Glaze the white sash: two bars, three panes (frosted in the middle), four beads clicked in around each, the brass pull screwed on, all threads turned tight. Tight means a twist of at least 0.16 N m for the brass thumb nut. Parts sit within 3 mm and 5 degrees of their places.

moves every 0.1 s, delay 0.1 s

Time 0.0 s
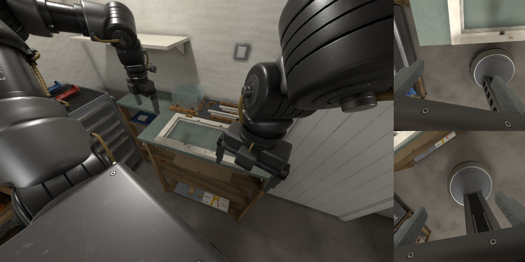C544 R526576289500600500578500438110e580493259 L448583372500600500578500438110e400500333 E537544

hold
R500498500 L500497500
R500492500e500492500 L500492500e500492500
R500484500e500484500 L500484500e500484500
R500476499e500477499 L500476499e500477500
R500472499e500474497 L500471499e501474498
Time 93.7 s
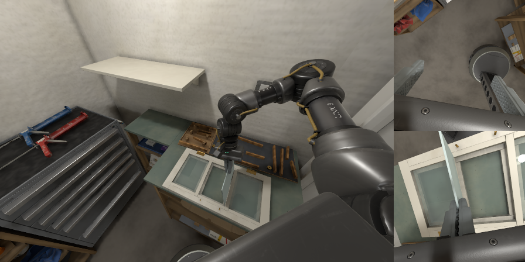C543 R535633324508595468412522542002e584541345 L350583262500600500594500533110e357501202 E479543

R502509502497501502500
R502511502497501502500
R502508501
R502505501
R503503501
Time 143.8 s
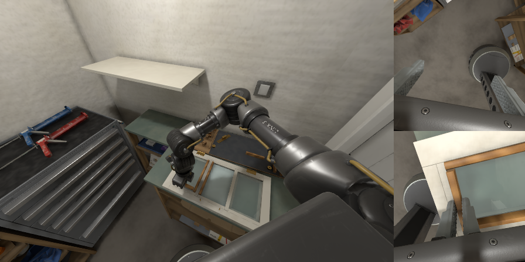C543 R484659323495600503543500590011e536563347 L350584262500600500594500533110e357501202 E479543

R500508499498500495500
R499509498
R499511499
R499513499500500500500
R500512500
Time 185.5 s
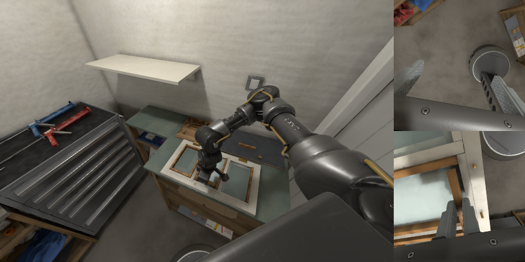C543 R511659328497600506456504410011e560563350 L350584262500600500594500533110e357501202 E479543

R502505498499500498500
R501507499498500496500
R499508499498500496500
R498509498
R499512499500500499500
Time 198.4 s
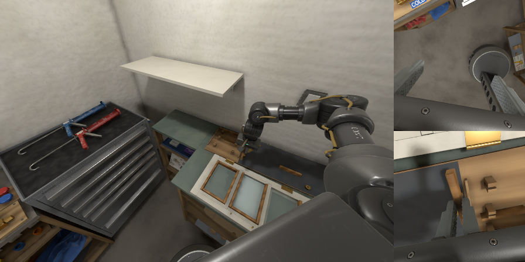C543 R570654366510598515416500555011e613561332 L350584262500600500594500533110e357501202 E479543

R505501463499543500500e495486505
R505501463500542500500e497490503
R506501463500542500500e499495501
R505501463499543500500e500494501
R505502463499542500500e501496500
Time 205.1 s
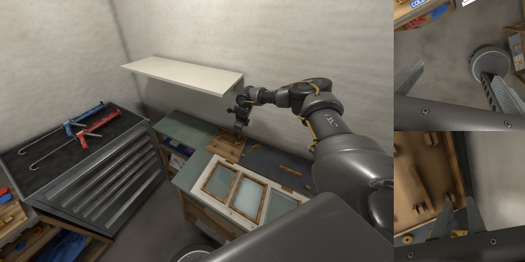C543 R572646408519593531549463579022e592553343 L350584263500600500594500533110e357501202 E479543

hold
R495511508
R489523517
R483536526
R482541530
R488538525
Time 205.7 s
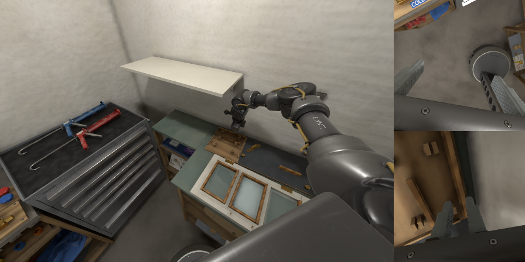C543 R568656415519593531549464579022e578563347 L350584263500600500594500533110e357501202 E479543

R496529516
R502514507
hold
R501500500
hold
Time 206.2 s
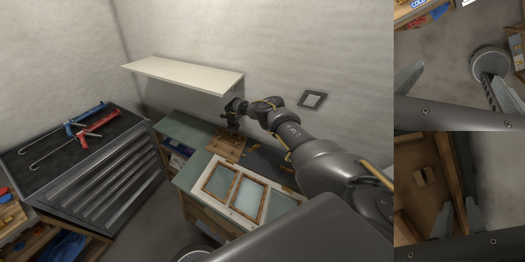C543 R566665421519593531549463579022e569571348 L350584263500600500594500533110e357501202 E479543

hold
hold
R500499500500500500478
hold
hold
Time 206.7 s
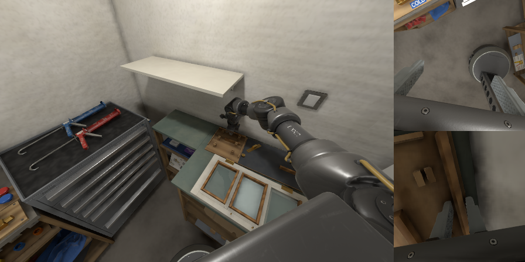C543 R566666421519593531549463579021e569571348 L350584262500600500594500533110e357501202 E479543

hold
R500500499
R499490495
R500477489
R509464478499500501500e541463497
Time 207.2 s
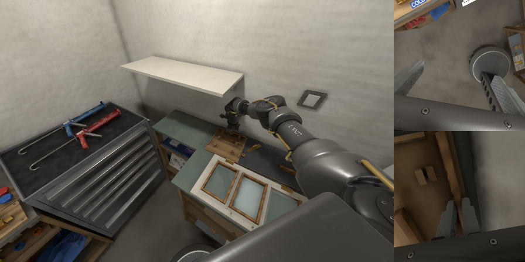C543 R566663419520593531549463579011e574567347 L350584262500600500594500533110e357501202 E479543

R517462464498500501500e553461491
R514469450495500503500e554467487
R504481442492500505500e546479485 Le500499500
R496490438490500505500e537487486 Le500500500
R493494436490500505500e531491486
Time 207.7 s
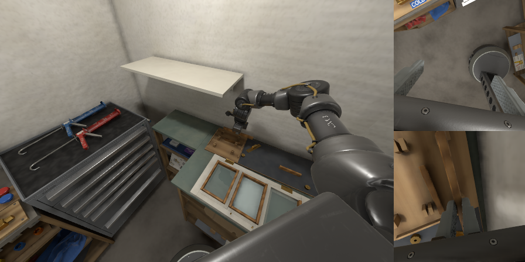C543 R569649402516595527550469581011e593554343 L350584263500600500594500533110e357501202 E479543

R491493436490500505500
R492493435489500506500
R492493435489500506500
R492494434489500506500
R493497437491500505500
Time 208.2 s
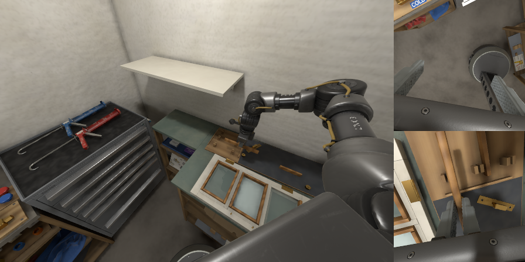C543 R565645370506599511552487584011e608551335 L350584263500600500594500533110e357500202 E479543

R493501438492500504500e517502489
R495508441494500503500e511504492
R496514446
R498515456497501501500
R500514467
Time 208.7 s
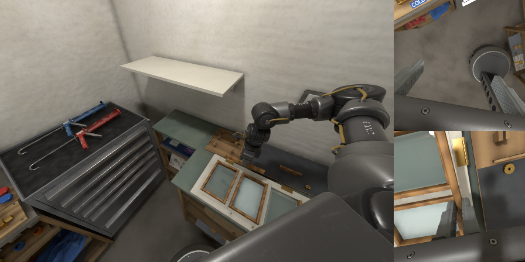C543 R561647341500600501552499585011e615553330 L350584263500600500594500533110e357501202 E479543

R500508482
hold
hold
hold
B500500505
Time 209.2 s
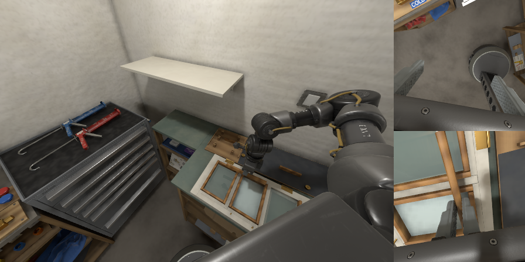C543 R561651332500600500553501585011e616556330 L350584262500600500594500533110e357501202 E479543

B500500519
L500500499 B500500538
R498499499 B501500552
L497501497 B501500555
B501500548
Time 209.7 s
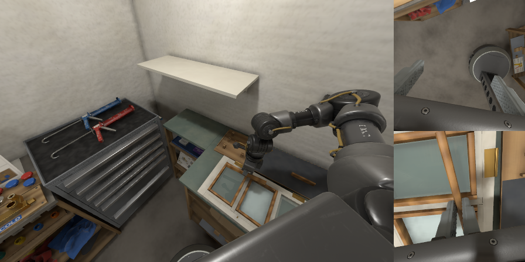C543 R560651332500600500553501585011e617556327 L350584262500600500594500533110e356501205 E479543

R500500500500499500500 L500500500 B500500531
B499500511
R504501500 L504498503 B491500499
B480500494
B467500490
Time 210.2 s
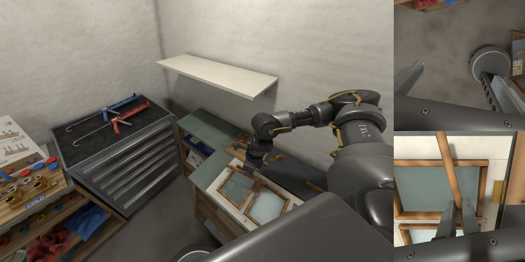C543 R561652331500600499552501585011e616556328 L350584262500600499594500533110e357501200 E479543

B456501484
B446502482
B439502482
B434503484
B433503485
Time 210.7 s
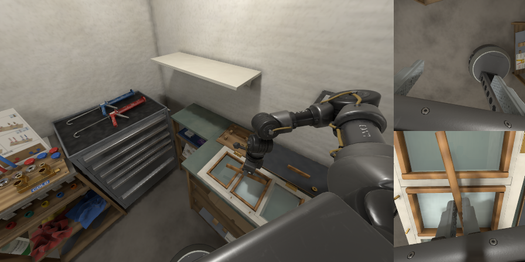C543 R561651332500600500552500585011e614556333 L350584263500600500594500533110e356501205 E479543

B433503487
B436503490
B441503492
B448502494
B459502498
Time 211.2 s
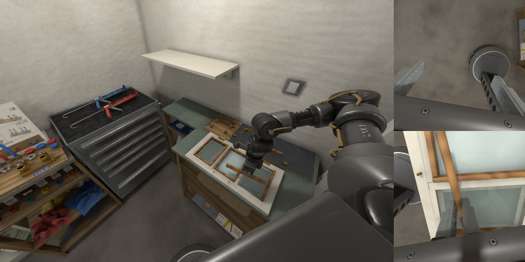C543 R561651333500600500552500585011e614556334 L350584263500600500594500533110e356501205 E479543

B471502499
B484502500
L498502504
hold
hold
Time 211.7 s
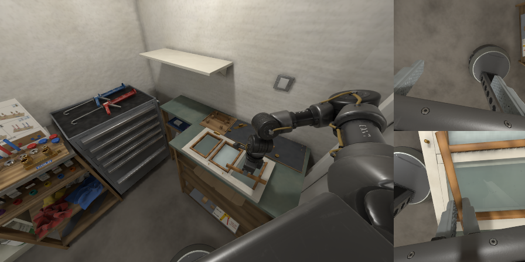C543 R561651333500600500552500585011e616556330 L350584263500600500594500533110e357501203 E479543

hold
hold
hold
hold
hold
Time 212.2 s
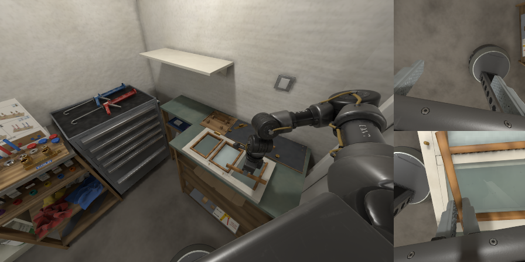C543 R561651332500600500552500585011e615556330 L350584263500600500594500533110e357501202 E479543

hold
hold
hold
R504501507500492500500 B500500500
R508502516500482500500
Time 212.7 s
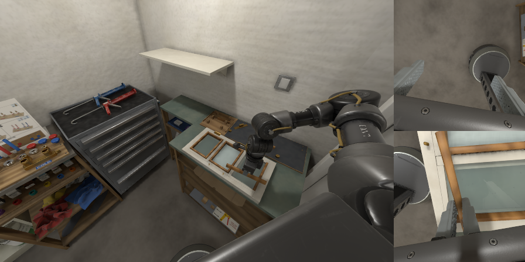C543 R561651332500600500552501585011e616556330 L350584263500600500594500533110e357501202 E479543

R512503526500471500500
R515504532500464500500
R517505536501460500500
R518505536501458500500e501498499
R518504536501458500500e499496501
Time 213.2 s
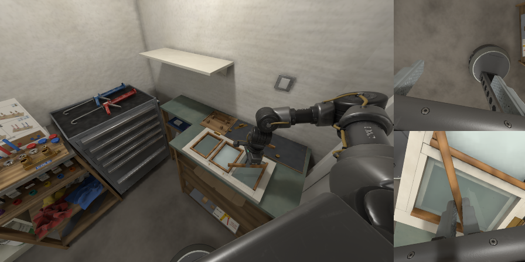C543 R568653346500600499499501600011e618556328 L350584263500600500594500533110e357501202 E479543

R517504537501458500500e496496504
R517504536501459500500
R516504534501460500500
R514503528501467500500
R510502520501476500500
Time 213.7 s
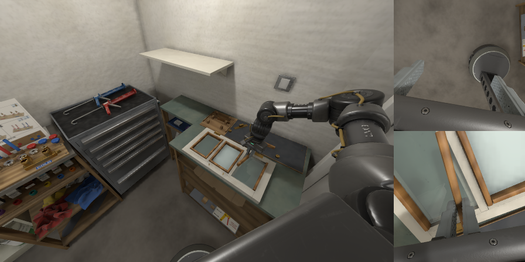C543 R577656365500600500432500573011e616556329 L350585262500600500594500533110e357501202 E479543

R506501511500487500500
hold
hold
hold
hold
